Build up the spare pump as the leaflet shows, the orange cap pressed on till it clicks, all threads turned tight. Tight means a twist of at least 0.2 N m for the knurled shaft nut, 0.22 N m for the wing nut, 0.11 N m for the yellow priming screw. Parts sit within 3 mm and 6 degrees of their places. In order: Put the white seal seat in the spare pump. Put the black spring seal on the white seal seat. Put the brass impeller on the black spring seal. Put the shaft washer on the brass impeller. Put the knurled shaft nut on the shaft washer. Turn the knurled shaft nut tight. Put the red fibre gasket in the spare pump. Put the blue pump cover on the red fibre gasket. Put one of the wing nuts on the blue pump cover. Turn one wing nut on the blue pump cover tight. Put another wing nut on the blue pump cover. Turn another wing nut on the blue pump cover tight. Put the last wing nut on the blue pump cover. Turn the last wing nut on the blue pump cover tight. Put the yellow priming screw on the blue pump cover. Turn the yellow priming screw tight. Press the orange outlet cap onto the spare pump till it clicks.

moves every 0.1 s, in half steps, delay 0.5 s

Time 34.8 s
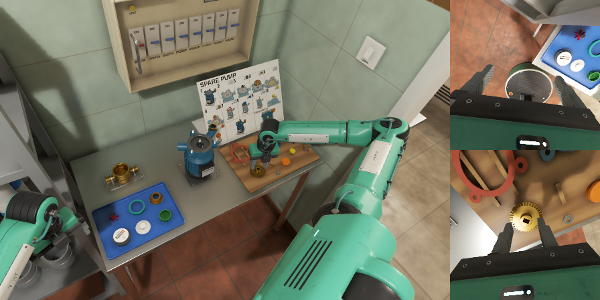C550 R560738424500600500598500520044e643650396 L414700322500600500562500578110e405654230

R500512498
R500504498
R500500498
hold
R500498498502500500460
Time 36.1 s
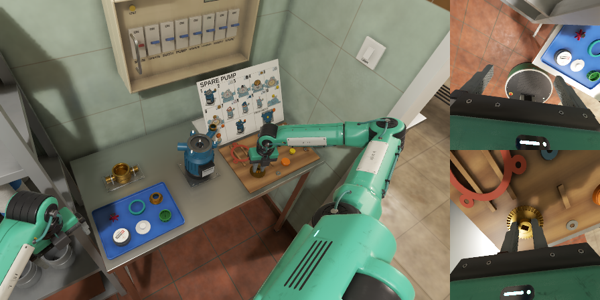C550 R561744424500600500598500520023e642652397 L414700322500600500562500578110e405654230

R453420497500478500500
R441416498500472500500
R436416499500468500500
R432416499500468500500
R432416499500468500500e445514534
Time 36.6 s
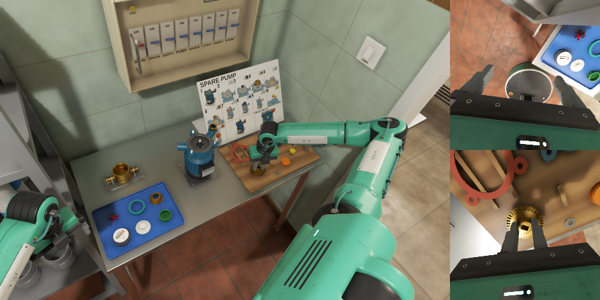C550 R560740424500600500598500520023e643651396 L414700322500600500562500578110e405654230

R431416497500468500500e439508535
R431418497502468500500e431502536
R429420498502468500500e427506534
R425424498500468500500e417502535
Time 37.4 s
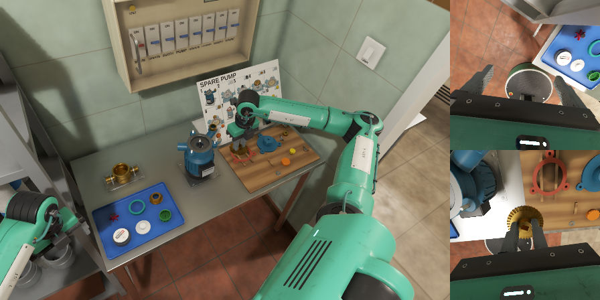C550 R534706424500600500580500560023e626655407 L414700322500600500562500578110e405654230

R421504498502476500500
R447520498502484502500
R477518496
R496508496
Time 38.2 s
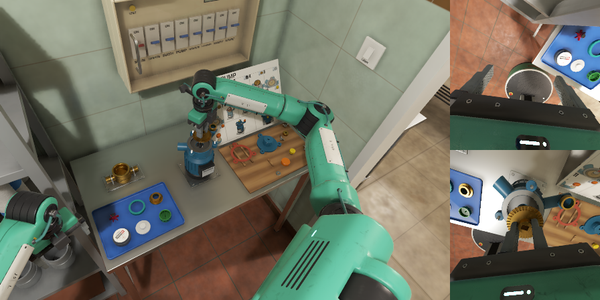C550 R499694425500600500549500587023e591657416 L414701322500600500562500578110e405655230

R500510498
R500518498
R500524498
R502526498
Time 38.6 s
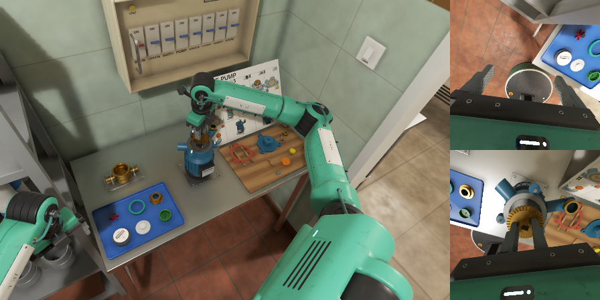C550 R499695425500600500549500587023e590657416 L414700322500600500562500578110e405654230

R502524498
R502518498
R502516498
R500510498
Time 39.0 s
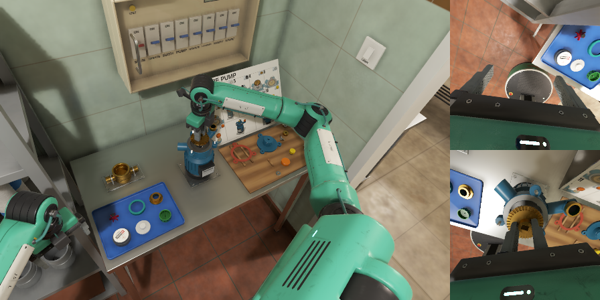C550 R498698425500600500548500588023e590658416 L414700322500600500562500578110e405655230

R500502498500500500511
hold
hold
hold
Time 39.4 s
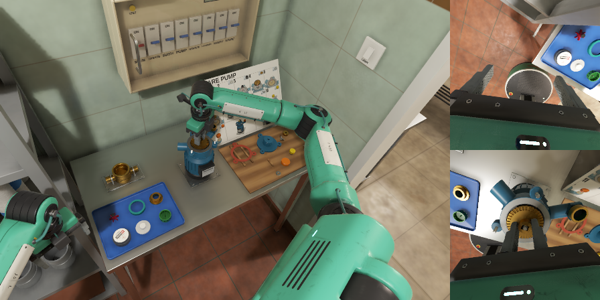C550 R498703425500600500548500588023e591660415 L414700322500600500562500578110e405655230

hold
hold
hold
R502474496
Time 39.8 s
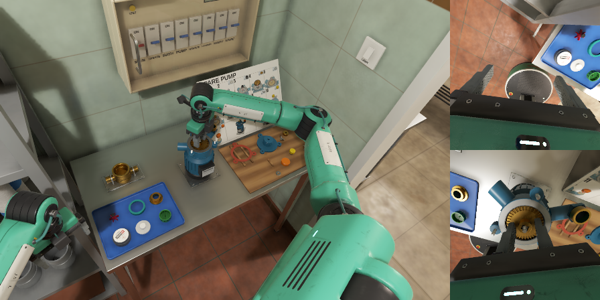C550 R498705425500600500548500588034e591661415 L414700322500600500562500578110e405654230

R508452497500502500508
R532450497500506500500
R560464494500508500500
R588484495500510500500
R604504495500510500500
R606524497500510500500
R602538495500510500500
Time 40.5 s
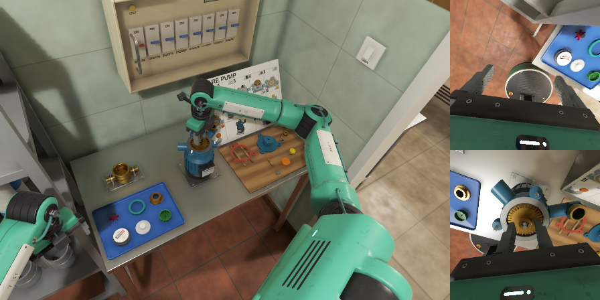C550 R499700425500600500549500587034e591659415 L414700322500600500562500578110e405655230

R598548494500512498500
R596552494500512498500
R596554496500512500500
R596554496500512500500
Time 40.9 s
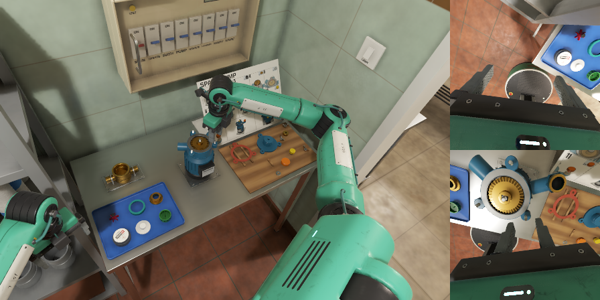C550 R515697424500600500554500584042e607657413 L414700322500600500562500578110e405655230

R596554496500510500500
R594554494500510500500
R596554494500512500500
R596554494500512500500
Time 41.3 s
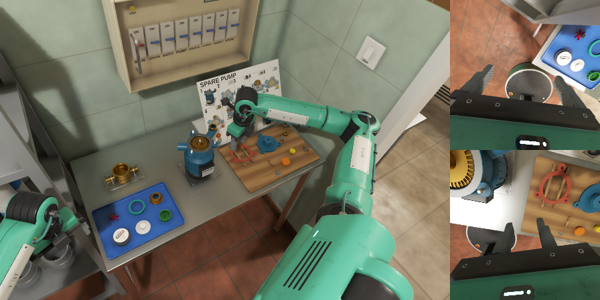C550 R536707424500600500561500579042e628655405 L414700322500600500562500578110e405655230

R596554496500510498500
R592552496500510498500e536476462
R572550496502510500500e523486473
R548548497e509494489
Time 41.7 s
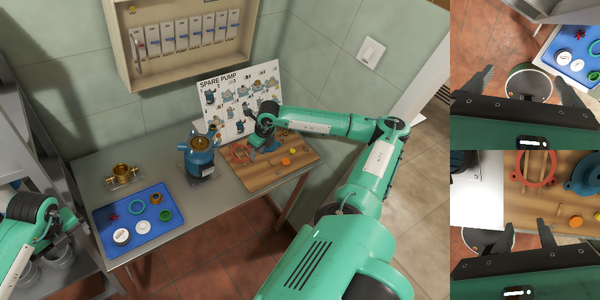C550 R557719424500600500567500574042e645649395 L414700322500600500562500578110e405655230

R524532497500502500500
R506512497
hold
hold
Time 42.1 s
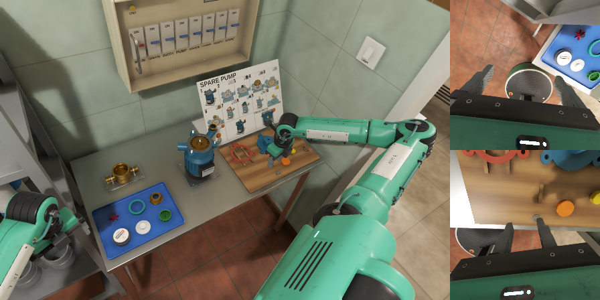C550 R576731424500600499573500568042e655642386 L414700322500600500562500578110e405655230

hold
R502514498
R502532498
R502540498
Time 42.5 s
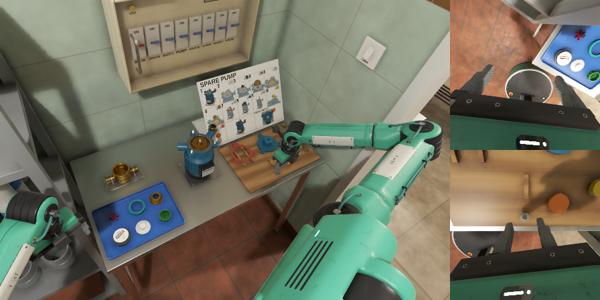C550 R583738424500600500575500566042e656641384 L414700322500600500562500578110e405654230

R500534498
R500520496
R500508498
hold
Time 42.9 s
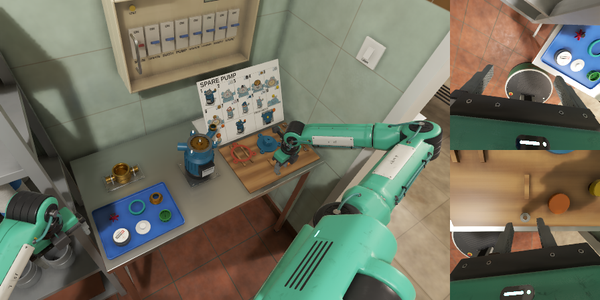C550 R583739423500600500575500566042e656641384 L414700322500600500562500578110e405654230

hold
hold
R502498498502502500477
hold
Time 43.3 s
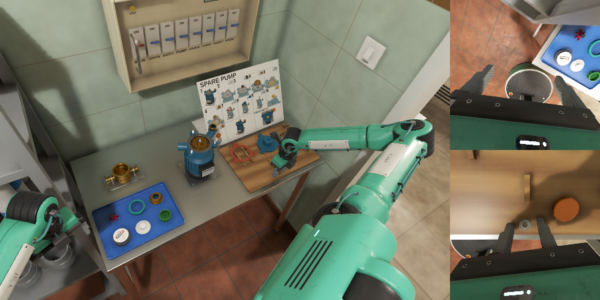C550 R583747423500600500575500566042e654642387 L414700322500600500562500578110e405654230

hold
hold
hold
hold
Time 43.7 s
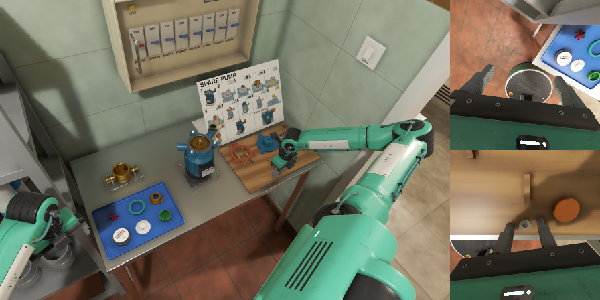C550 R583747423500600500575500566042e654643387 L414700322500600500562500578110e405654230

R494476499
R484452498
R460436498
R436432499
R418432501
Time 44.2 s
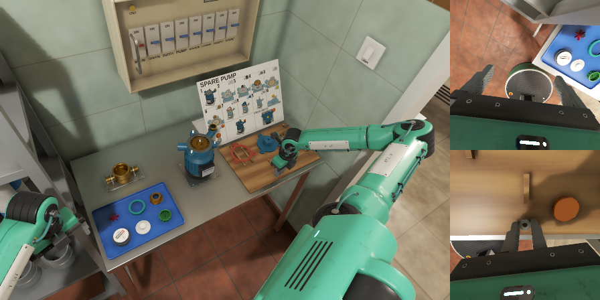C550 R583747423500600500576500565021e654642387 L414700322500600500562500578110e405654230

R411434499
R409434500
R411434499498500500500
R411432499
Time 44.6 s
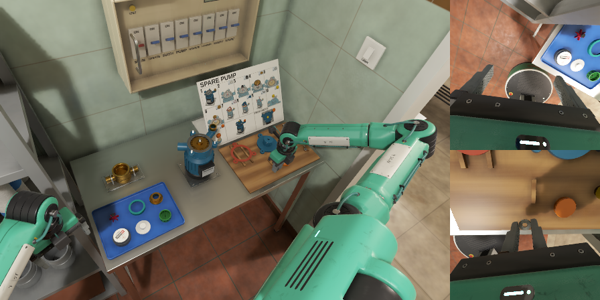C550 R577737423500600501576500565021e654642386 L414700322500600500562500578110e405654230

R409434500
R409434500
R409434498
R411436497e416514543
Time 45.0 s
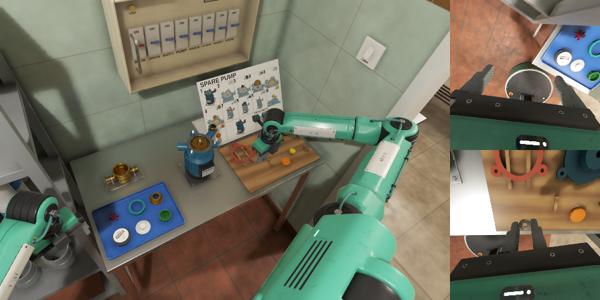C550 R559723424500600500576500566021e647648393 L414700322500600500562500578110e405654230

R411438499e412506540
R405444500e400502539
R399454499
R395466499
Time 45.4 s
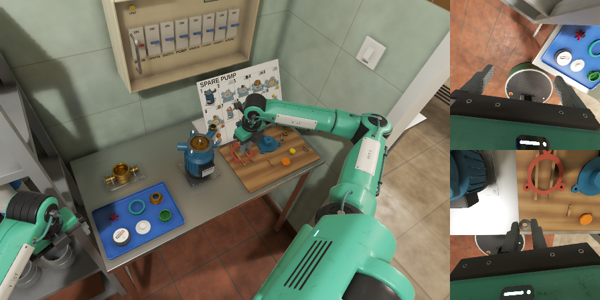C550 R540710424500600500576500566021e633654403 L414700322500600500562500578110e405654230

R398478501
R417502499
R445520498
R476520499
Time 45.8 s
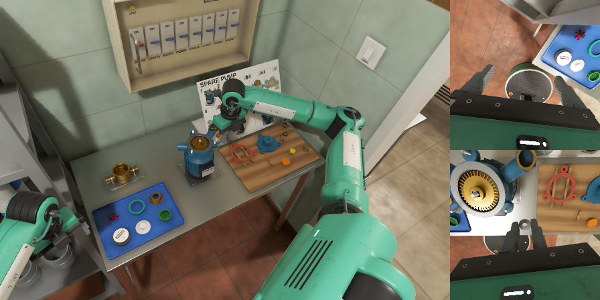C550 R520698424500600500575500566021e614655411 L414701322500600500562500578110e405654230

R494510499
hold
hold
hold
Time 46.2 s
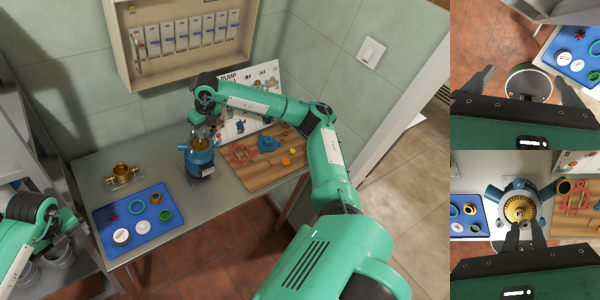C550 R500696424501600500576499566021e593657415 L414700322500600500562500578110e405655230

R502502498
R502508498
R502512498
R502514498
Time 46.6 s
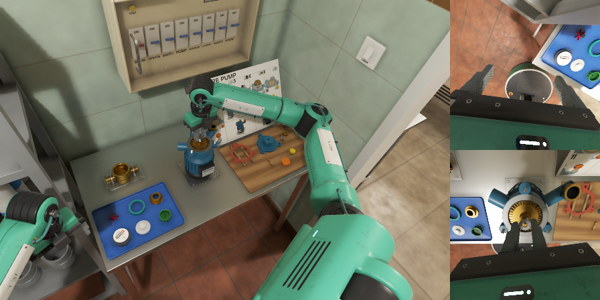C550 R498698425500600500576500566021e590658416 L414700322500600500562500578110e405655230

R502512498
R502510498
R500506498
R500502496500500500511
hold
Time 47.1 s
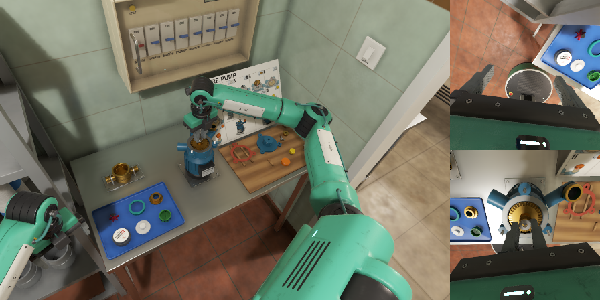C550 R498700425500600500575500566021e590659416 L414700322500600500562500578110e405655230

hold
hold
hold
hold
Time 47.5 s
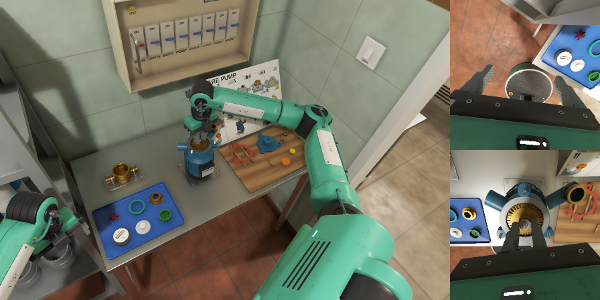C550 R499702425500600500575500566021e591660415 L414700322500600500562500578110e405655230

R506474501
R517456506500502500515
R545460521500508500500
R574478536500514500500
R591496547500516500500
R596510550500518500500
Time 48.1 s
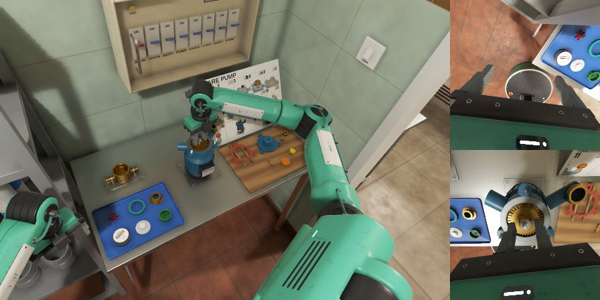C550 R498703424500600500575500566032e591660415 L414700322500600500562500578110e405655230

R594522550500518500500
R592530549500518500500
R591538547500518500500
R589540547502518500500
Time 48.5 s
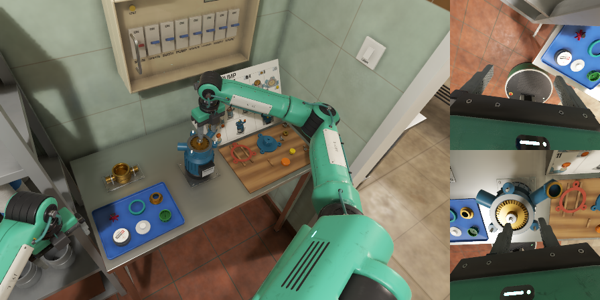C550 R507696429500600500579500561047e598657415 L414700322500600500562500578110e405655230

R589540547502518500500
R589538547500518500500
R589538547500518500500
R589538547502518500500
